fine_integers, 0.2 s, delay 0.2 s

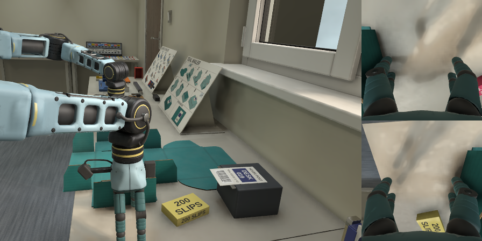R 479 -277 22, 0 -7 -100, -2 100 -7, 112, tips 19 -66 131, 19 66 131, -19 66 131, -19 -66 131. L 471 267 21, -1 7 -100, -2 100 7, 112, tips 19 66 131, 19 -66 131, -19 -66 131, -19 66 131. Base. Camera 447 -764 397, 25 92 -31, 97 -24 6
47937,-27727,2159,256,-31389,1078,11170,1864,-6605,13105,1857,6596,13117,-1857,6586,13111,-1857,-6619,13119,47077,26690,2071,345,-31312,-1150,11170,1859,6641,13085,1857,-6602,13112,-1857,-6603,13136,-1857,6593,13134,0,0,0

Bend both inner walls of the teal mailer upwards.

47923,-26735,3221,255,-31413,1072,11170,1864,-6582,13112,1857,6641,13119,-1857,6596,13098,-1857,-6609,13127,47063,25763,3164,355,-31343,-1135,11170,1859,6636,13090,1857,-6543,13121,-1857,-6594,13143,-1857,6646,13134,-22,-6,-1
